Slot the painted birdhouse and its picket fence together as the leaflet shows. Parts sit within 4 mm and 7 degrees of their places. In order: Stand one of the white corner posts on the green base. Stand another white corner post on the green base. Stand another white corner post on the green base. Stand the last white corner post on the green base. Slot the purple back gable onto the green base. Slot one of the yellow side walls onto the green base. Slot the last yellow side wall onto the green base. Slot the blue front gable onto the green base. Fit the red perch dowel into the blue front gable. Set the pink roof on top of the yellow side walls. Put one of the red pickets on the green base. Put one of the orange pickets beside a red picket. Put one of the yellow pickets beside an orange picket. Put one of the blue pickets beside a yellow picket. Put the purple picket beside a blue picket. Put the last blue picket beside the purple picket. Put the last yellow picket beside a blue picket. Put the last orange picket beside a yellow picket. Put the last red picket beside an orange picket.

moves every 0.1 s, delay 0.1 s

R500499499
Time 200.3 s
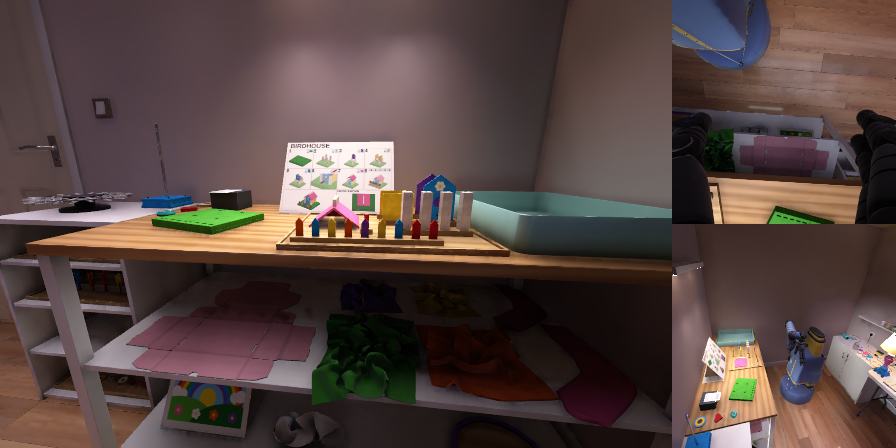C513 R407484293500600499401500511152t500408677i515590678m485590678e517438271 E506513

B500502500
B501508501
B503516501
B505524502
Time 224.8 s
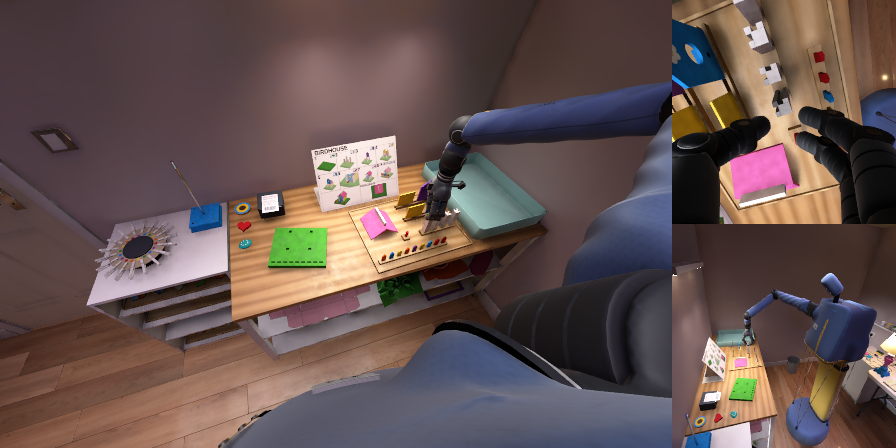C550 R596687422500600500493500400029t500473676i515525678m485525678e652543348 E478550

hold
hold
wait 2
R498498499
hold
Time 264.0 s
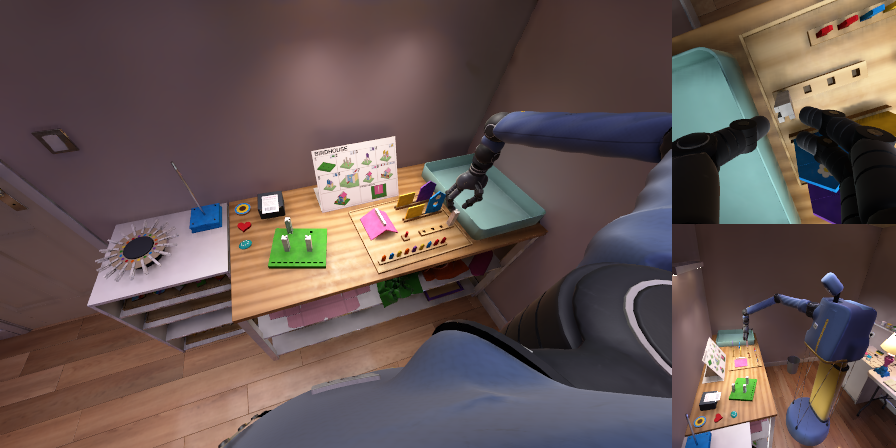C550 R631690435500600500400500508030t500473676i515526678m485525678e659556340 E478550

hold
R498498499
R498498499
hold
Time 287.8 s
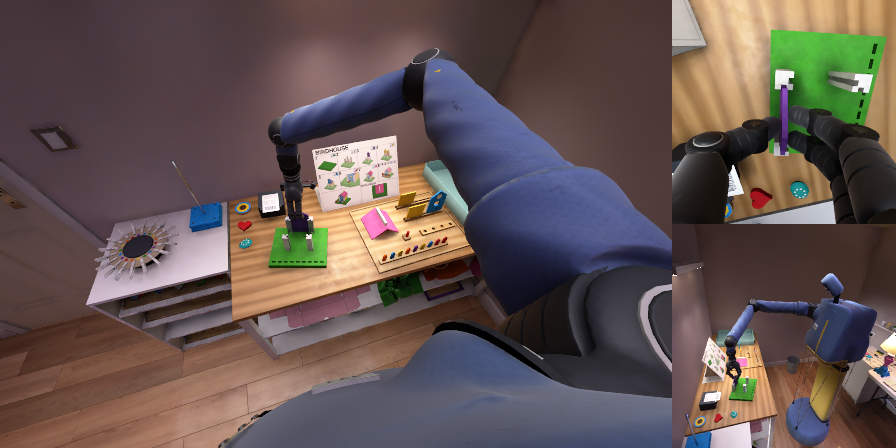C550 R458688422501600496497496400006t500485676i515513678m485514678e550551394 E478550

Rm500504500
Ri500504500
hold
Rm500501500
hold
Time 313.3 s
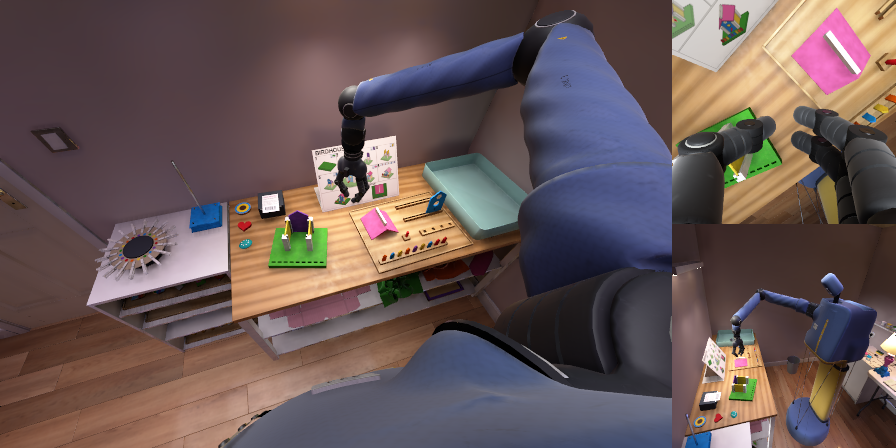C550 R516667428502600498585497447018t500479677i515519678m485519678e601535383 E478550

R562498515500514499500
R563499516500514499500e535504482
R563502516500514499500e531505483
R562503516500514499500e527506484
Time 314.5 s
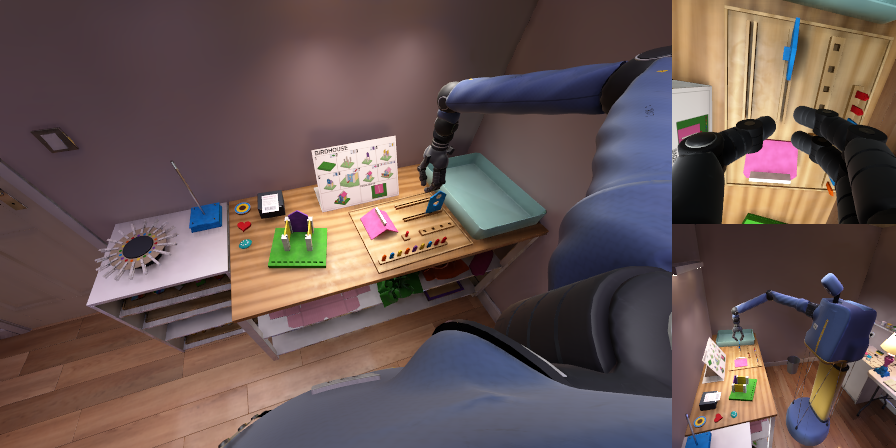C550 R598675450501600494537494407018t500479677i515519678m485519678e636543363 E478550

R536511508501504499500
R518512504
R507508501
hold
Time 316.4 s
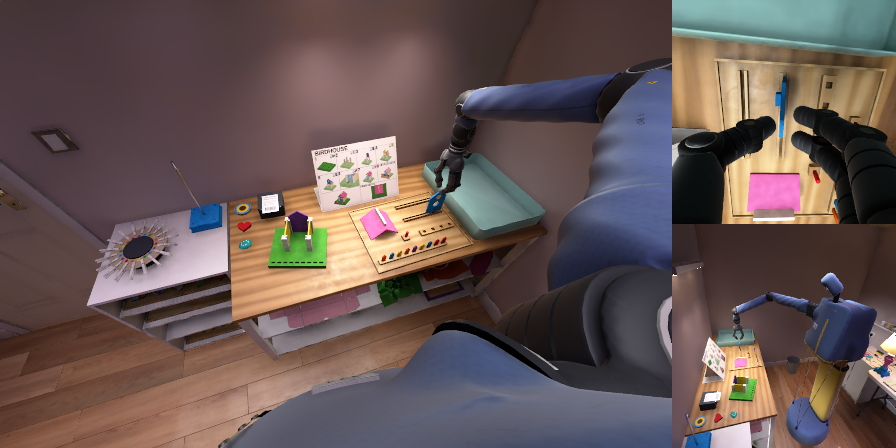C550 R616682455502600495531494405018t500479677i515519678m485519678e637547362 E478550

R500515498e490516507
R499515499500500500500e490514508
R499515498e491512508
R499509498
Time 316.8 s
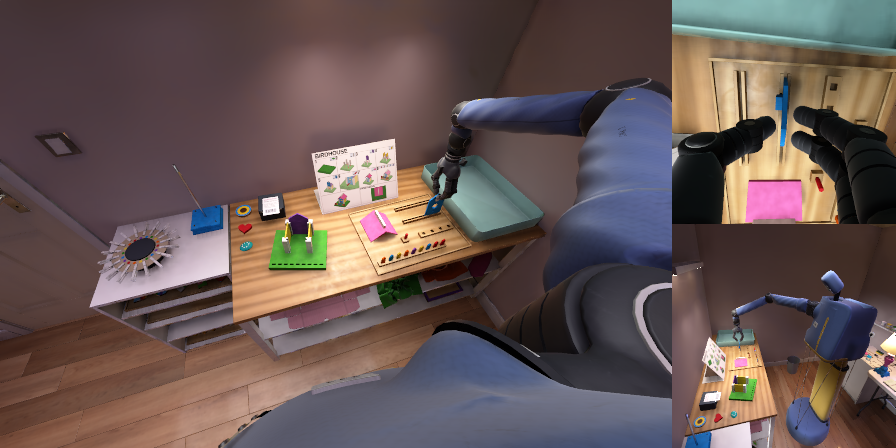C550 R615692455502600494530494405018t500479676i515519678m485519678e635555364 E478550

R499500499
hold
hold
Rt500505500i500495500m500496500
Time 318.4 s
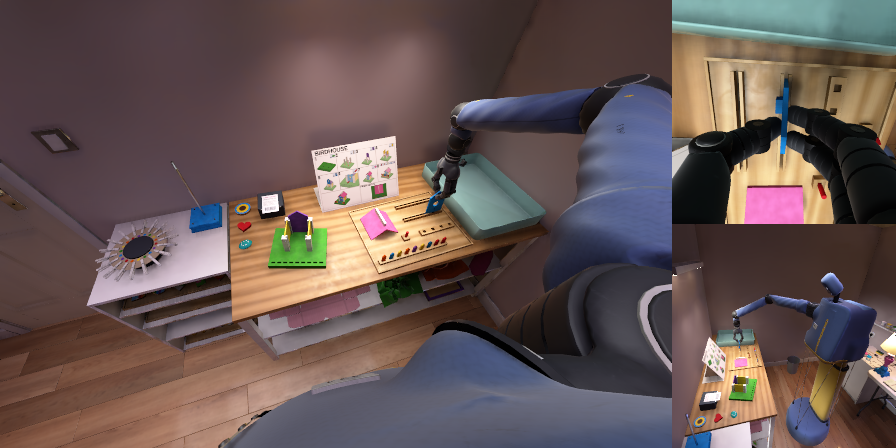C550 R615692455502600494530494405001t500488676i515511678m485512677e634554364 E478550

R500486499
R498474498
R487469494
R474472488
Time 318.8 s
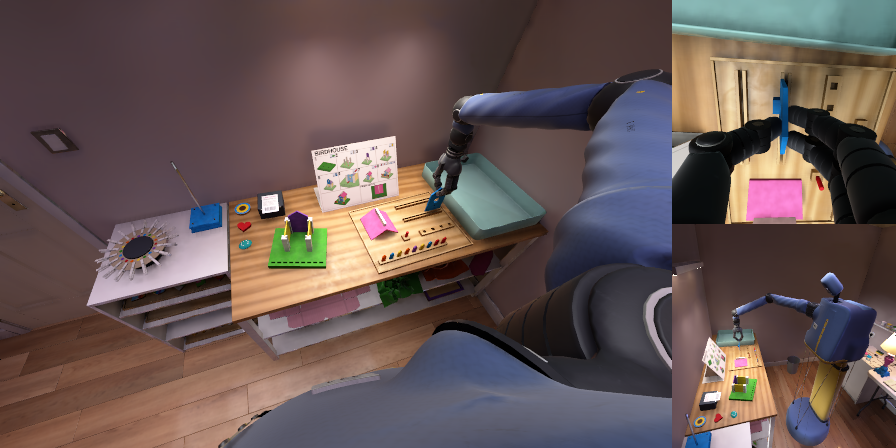C550 R615686454502600494530494405001t500488676i515511678m485512678e636551363 E478550

R457476483499501499500
R445482479499503499500
R439484477500503500500
R439485476500504500500
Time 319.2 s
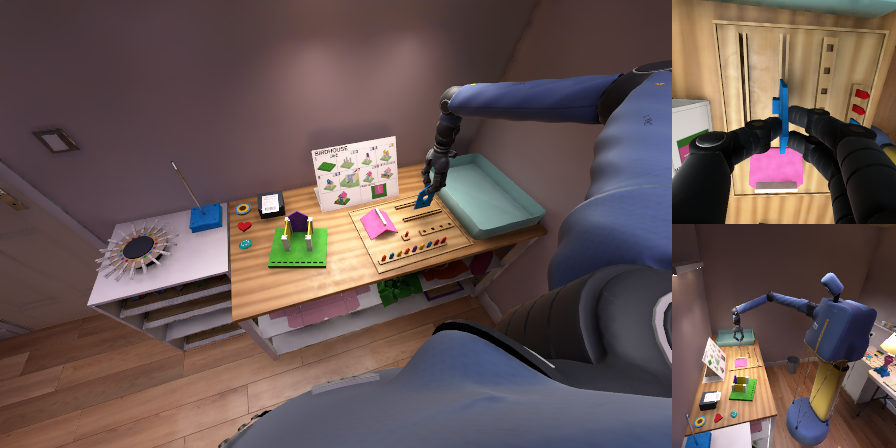C550 R595677448503600495528494404001t500488676i515511678m485512678e638547362 E478550

R440484477499504501500e485494511
R439484477499504501500e481492514
R440485477499504500500e482495514
R439486476499504500500e480498515
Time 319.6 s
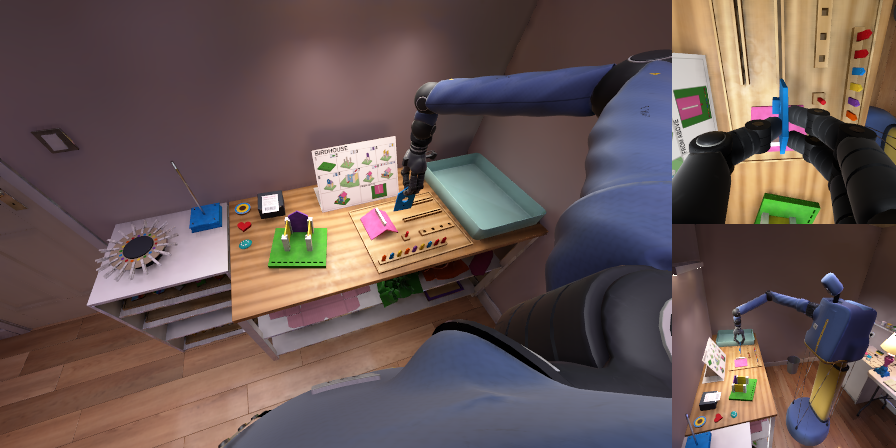C550 R569670438502600495522495403001t500488676i515511678m485512678e634544365 E478550

R440487477500504501500e478499515
R439487477500504501500e476498516
R439488476499504501500e469489519
R438489476499504500500e463485521
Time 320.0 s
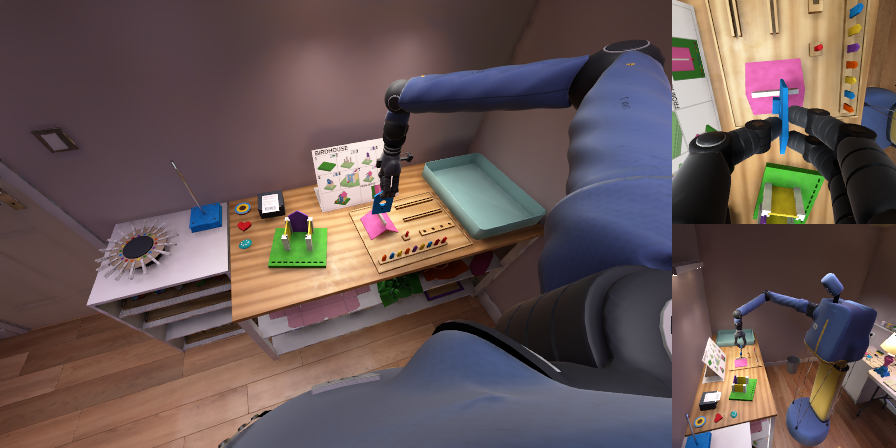C550 R543665429502600495516495401001t500488676i515511678m485512678e625543371 E478550

R439489477500504500500e465491519
R440491477500504500500e465498518
R439491477500504501500e461498518
R439494476499504501500e457499518
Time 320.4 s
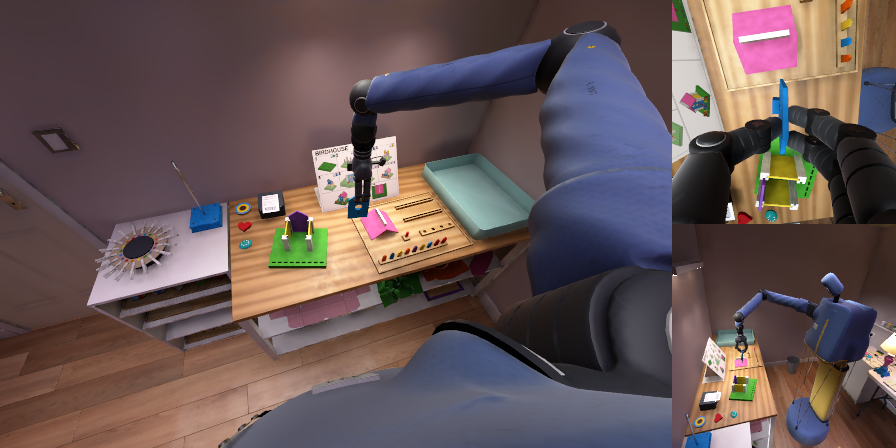C550 R516662419502600495510495401001t500488676i515511678m485512678e610538380 E478550

R440494476500504501500e454489516
R439494477500504500500e450488516
R438494477500504500500e451495514
R438495476500504500500e451503513
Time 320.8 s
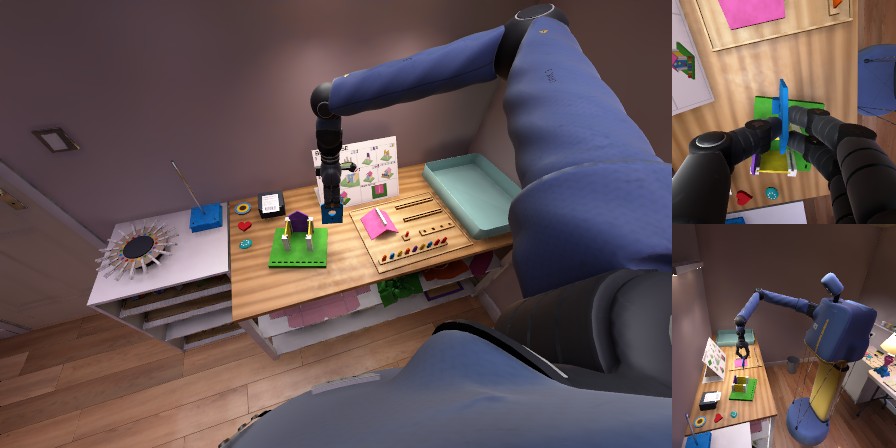C550 R490660410501600495504495400001t500488676i515511678m485512678e589534387 E478550

R440496476500503500500e451506511
R442495478500502501500e450501508
R451501481500502501500e459506506
R462503485e469509504
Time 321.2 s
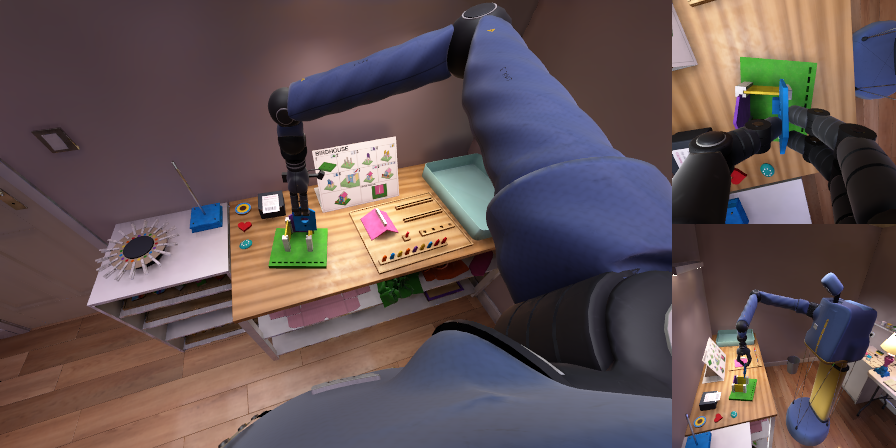C550 R465659400501600495500495400001t500488676i515511678m485512678e567533392 E478550

R479507491e480509502
R493510496
R499506499
hold
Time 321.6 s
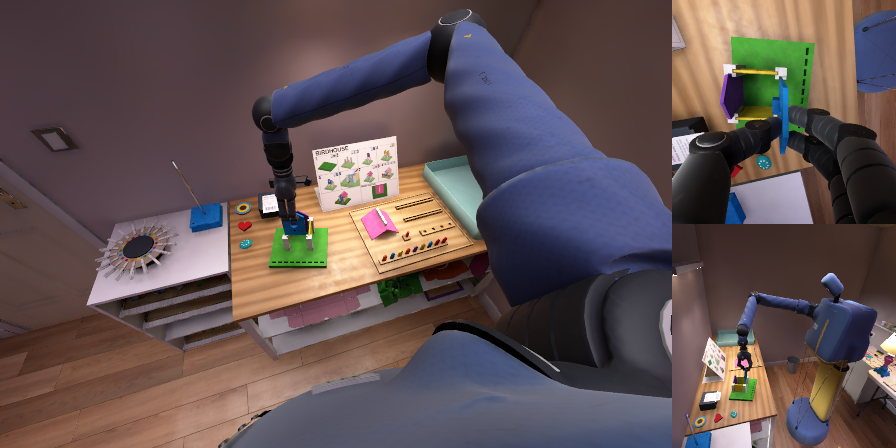C550 R457663397501600495499495400001t500488676i515511678m485512678e557536393 E478550

Ri500488495m500490496
R499499498
hold
hold
hold
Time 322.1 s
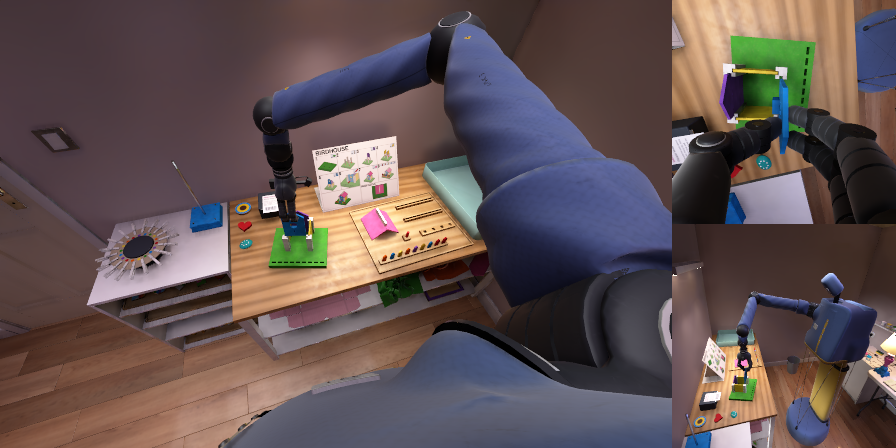C550 R457663398500600495499495400001t500488676i515511678m485512678e557537393 E478550

R501499498
hold
hold
hold
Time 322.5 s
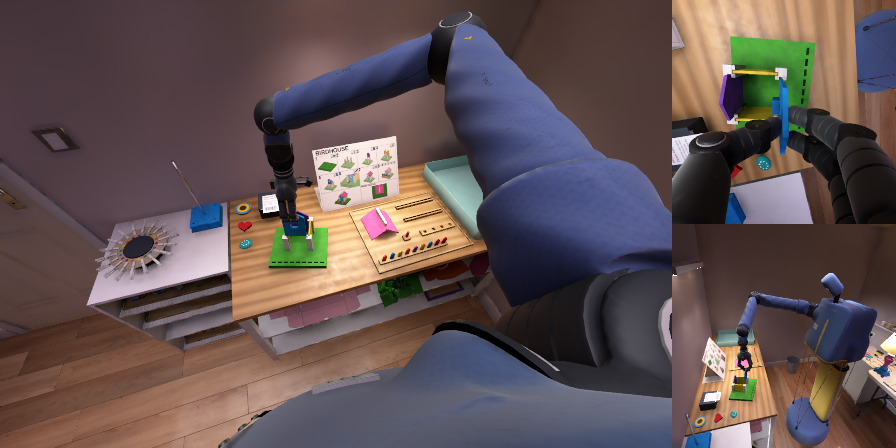C550 R457663397500600495499495400001t500488676i515511678m485512678e558537393 E478550

R499503500500501499500
R499506501499501499500
R499505500499501499500
R500501500
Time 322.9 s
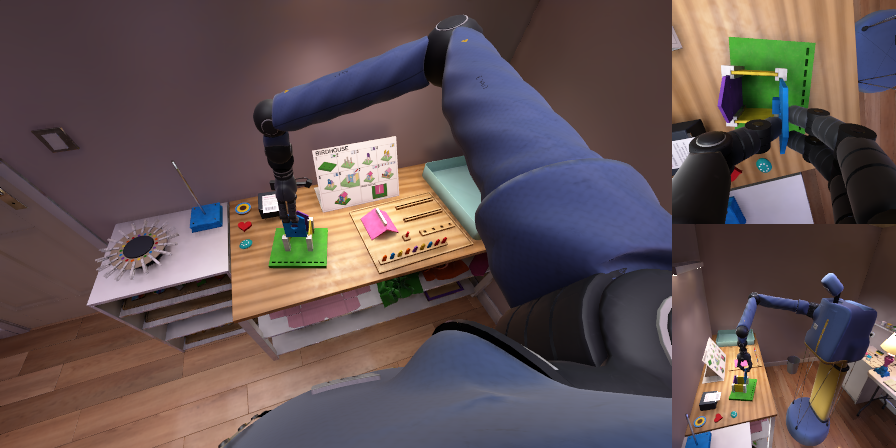C550 R457665398501600494498494400001t500488676i515511678m485512678e556538394 E478550

R500500499
R500500498
R500501498
R499501499
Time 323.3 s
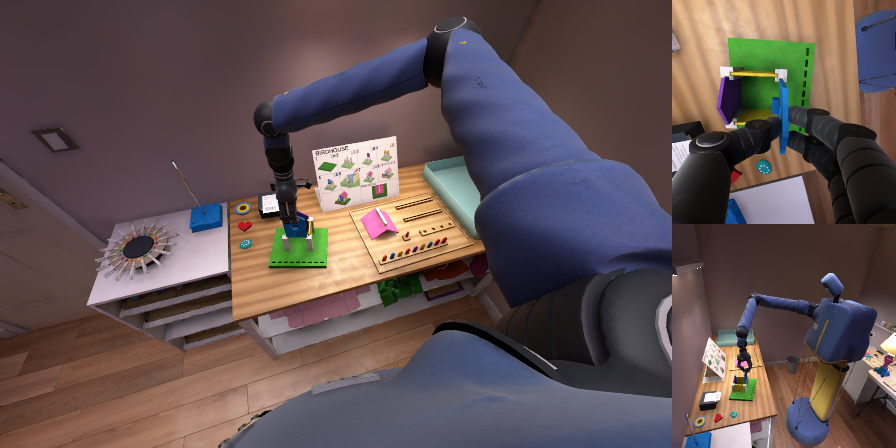C550 R458666398502600494498494400001t500488676i515511678m485512678e556539394 E478550

R499501499
hold
hold
hold
R500509499
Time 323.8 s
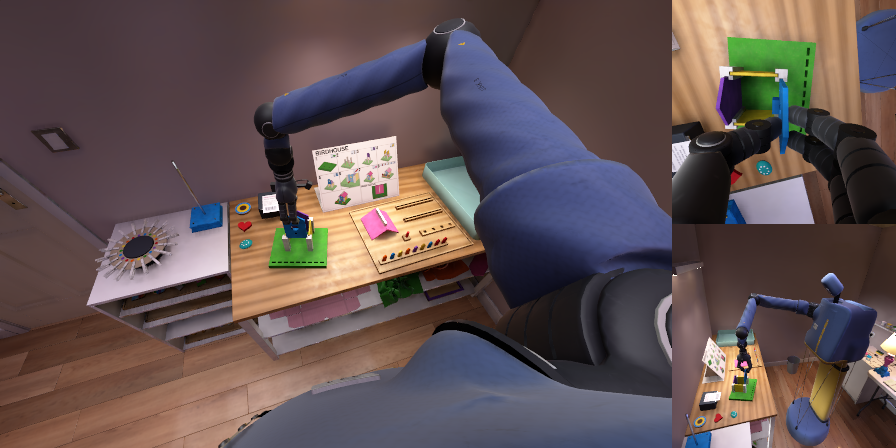C550 R457667398502600494497494400001t500488676i515511678m485512678e556539394 E478550

R500521499
R499528499
R499529499
R500529499e495518501
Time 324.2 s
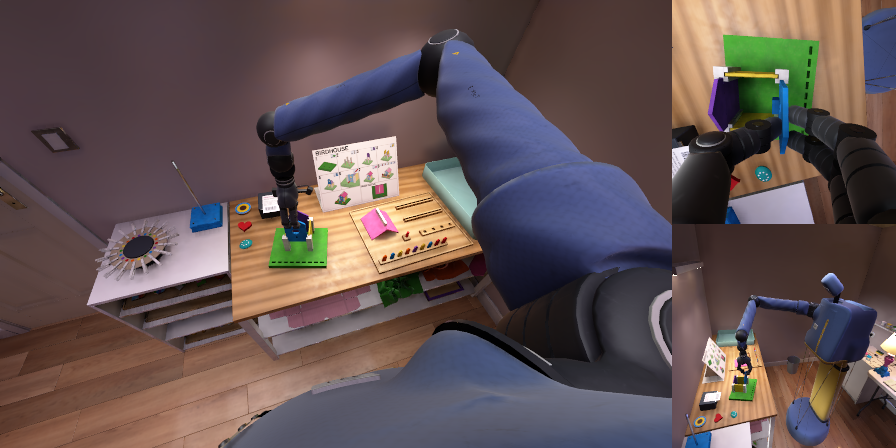C550 R457675398502600494498494400001t500488676i515511678m485512678e555544394 E478550

R500526498
R499519498501500501500
R500513498t500510496i500491496m500492497
R500506499t500503499i500497499m500497499
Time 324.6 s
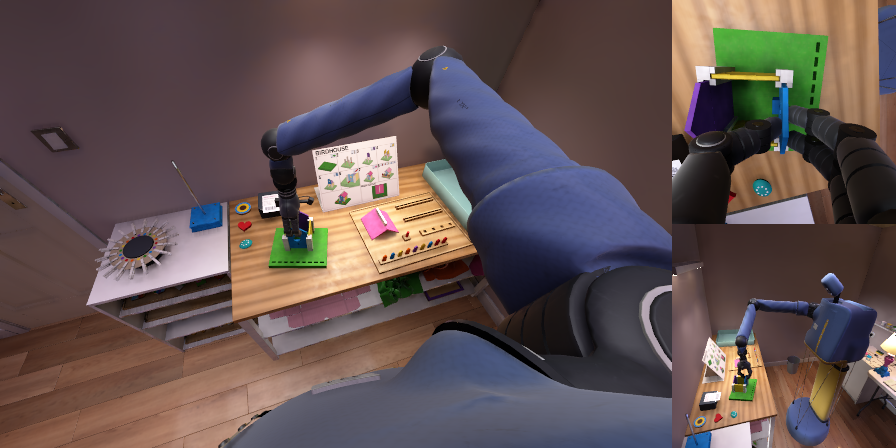C550 R457686398501600494497494400001t500488676i515511678m485512678e553551394 E478550

Rt500499500i500501500m500501500
Rt500498500i500502500m500502500
Rt500497500i500503500m500503500
Rt500496500i500504500m500504500
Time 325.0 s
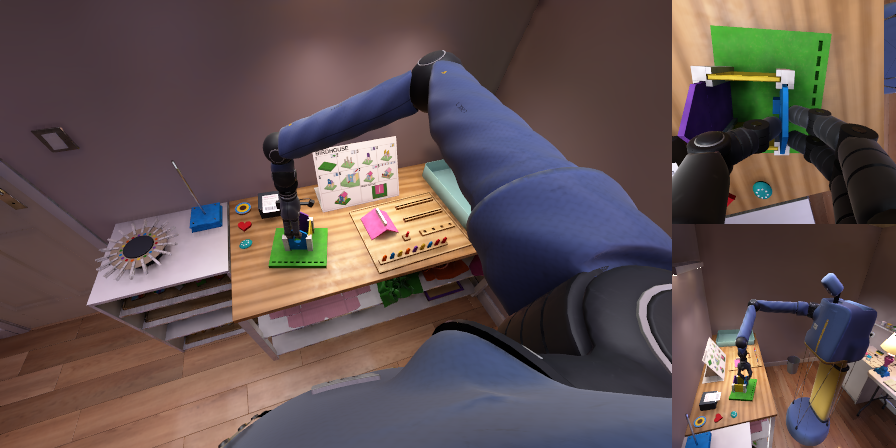C550 R457688398501600494497494400005t500486676i515513678m485514678e553552394 E478550

Rt500493500i500507500m500506500
Rt500495500i500505500m500504500
Rm500503500
Rt500499500
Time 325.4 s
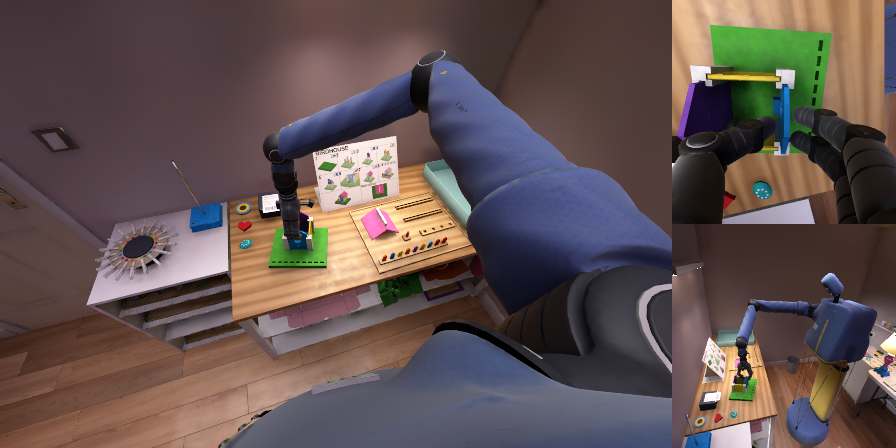C550 R457688398501600494497494400016t500480676i515519678m485519678e553552394 E478550

hold
hold
R500487498
R501475498
R505468500
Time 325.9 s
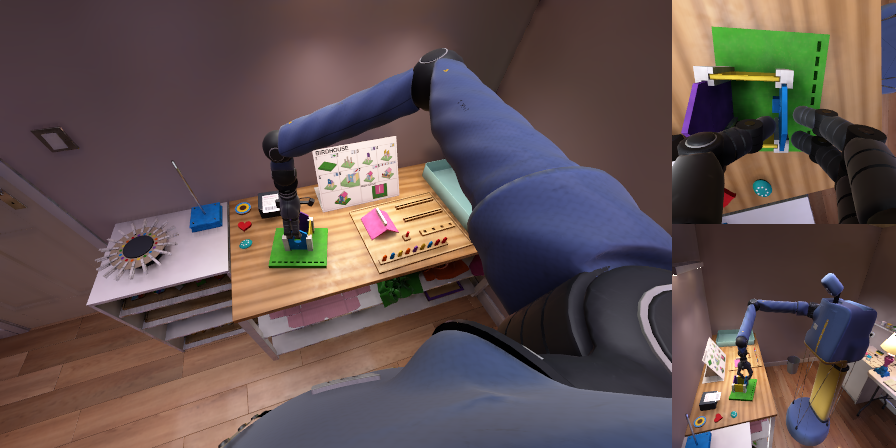C550 R458685398501600494497494400017t500479676i515519678m485519678e554551394 E478550

R513470500499502499500e513481499
R532484504497509496500
R549499507495515493500
R558509508493520492500
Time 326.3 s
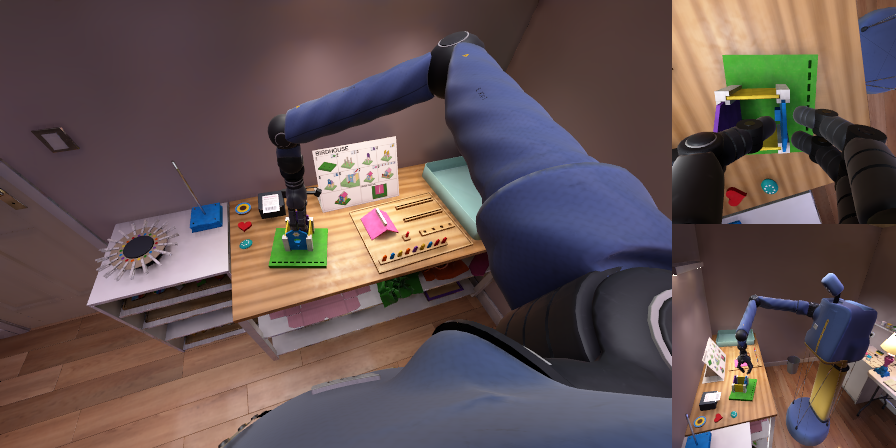C550 R468676400504600492488492401017t500479676i515519678m485519678e561544394 E478550

R559511508492523492500e529502496
R559512508491524492500e526497496
R558510509490524492500e527502496
R559510509489524493500e532512495
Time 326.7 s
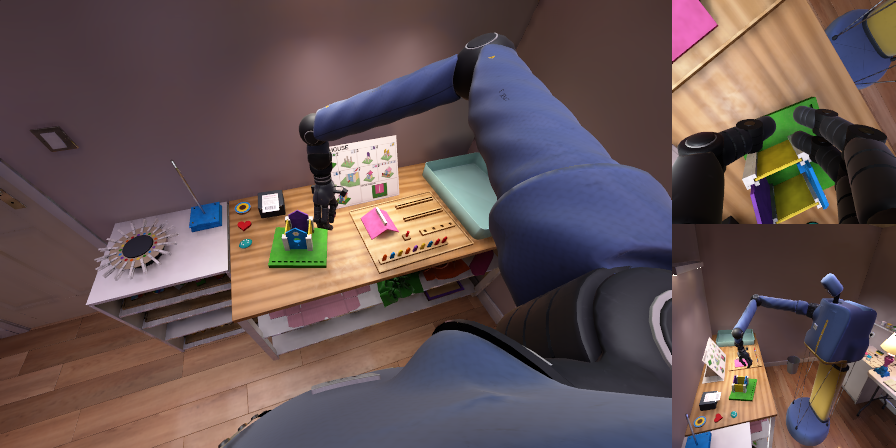C550 R494681403509597477455483412018t500479676i515519678m485519678e574545392 E478550

R560513508489523495500e535516493
R561513509489523496500
R560512508489523497500
R560512508489523497500
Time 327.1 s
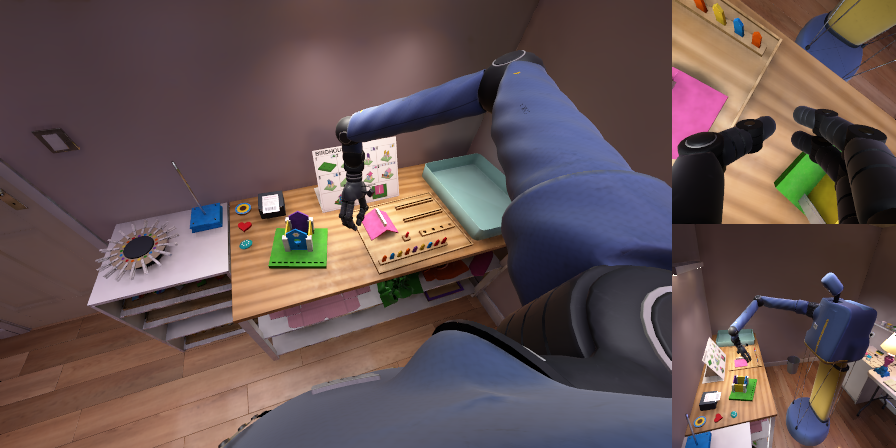C550 R520687407504591458426474438018t500479676i515519678m485519678e590551388 E478550

R560511509489523498500
R560512508488524500500e528520487
R561512507488524501500e522513489
R561512507489523502500e517511491
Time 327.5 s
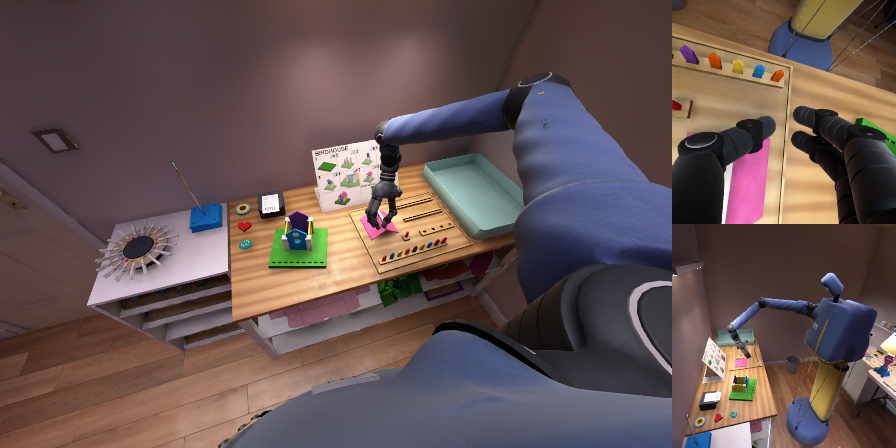C550 R546693410487581444409467474018t500479676i515519678m485519678e606558381 E478550

R560511508490522503500e513516492
R557512507492518503500
R550512505495513502500
R532513502497507501500
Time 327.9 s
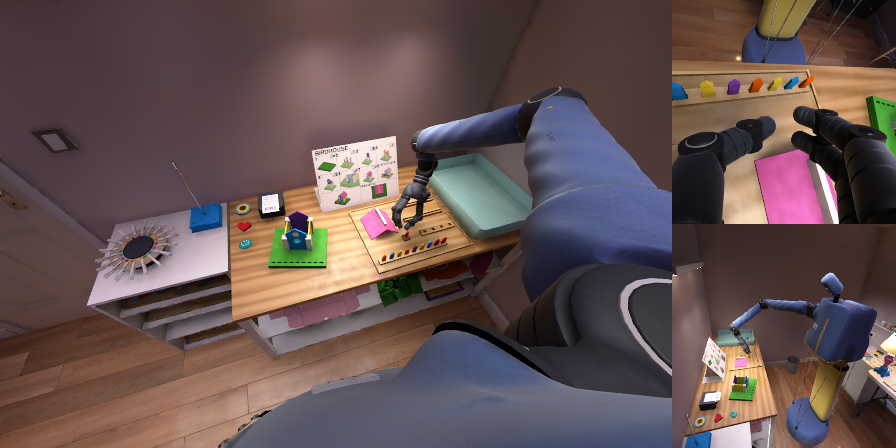C550 R571698414465572440408461506018t500479676i515519678m485519678e614564377 E478550

R517513500
R505508499
hold
hold
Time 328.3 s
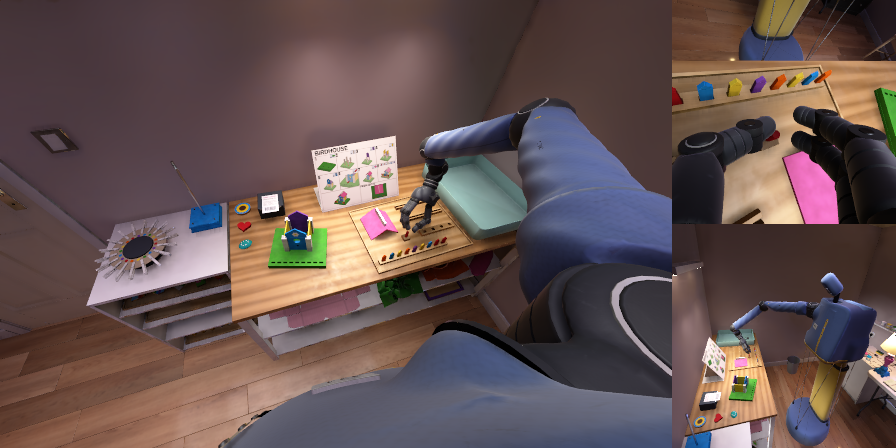C550 R578703415462571440409460511018t500479676i515519678m485519678e612569377 E478550

hold
hold
hold
hold
R498498497
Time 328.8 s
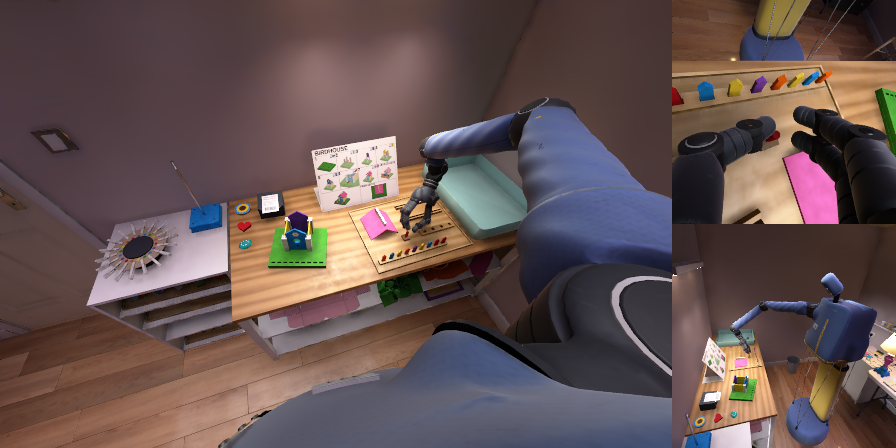C550 R578703415463571440409461510018t500479676i515519678m485519678e612569377 E478550

hold
hold
hold
R500507497
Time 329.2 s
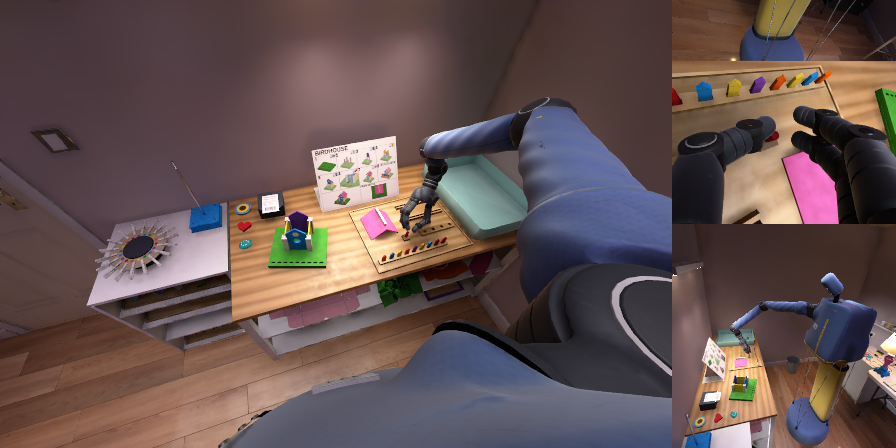C550 R578703415463571440409461510018t500479676i515519678m485519678e613569377 E478550

R500517496
R500521496
R500518498
R499510498
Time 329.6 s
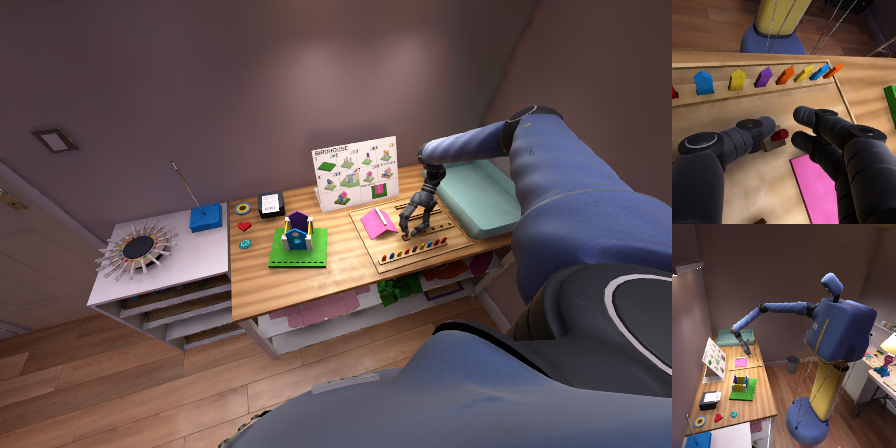C550 R578710414463571440409461510018t500479676i515519678m485519678e610574377 E478550

hold
R500498497
Rt500504500i500495500m500496500
Rt500505500i500494500
